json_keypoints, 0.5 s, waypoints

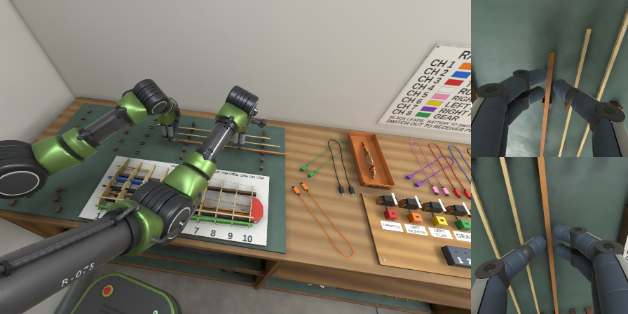R 738 -319 57, -7 -1 -100, -98 -20 7, 8, tips 0 -13 146, 12 12 147, -12 12 147. L 689 -73 55, 0 0 -100, 98 19 0, 7, tips 0 13 146, 12 -11 147, -12 -12 147. Base. Camera 224 -458 650, 59 17 -79, 33 -94 4
{"right": {"points": [746.2, -318.6, 176.4, 751.4, -316.6, 55.8, 724.1, -322.0, 57.7], "thumb": [0.0, -12.8, 146.0], "index": [11.5, 12.2, 146.9], "middle": [-11.5, 12.2, 146.6]}, "left": {"points": [689.4, -73.1, 175.5, 702.4, -70.5, 55.5, 675.6, -75.8, 55.5], "thumb": [0.0, 12.8, 145.5], "index": [11.5, -11.5, 147.0], "middle": [-11.5, -11.8, 146.6]}, "base": [0.0, 0.0, 0.000]}

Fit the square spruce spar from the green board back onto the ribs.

{"right": {"points": [746.2, -318.2, 159.2, 750.8, -317.1, 38.5, 724.0, -322.4, 40.5], "thumb": [0.0, -13.2, 146.1], "index": [11.5, 12.0, 147.0], "middle": [-11.5, 11.5, 146.5]}, "left": {"points": [689.2, -72.9, 158.6, 702.5, -70.4, 38.6, 675.8, -75.6, 38.6], "thumb": [0.0, 12.7, 145.5], "index": [11.5, -11.6, 147.0], "middle": [-11.5, -11.7, 146.6]}}
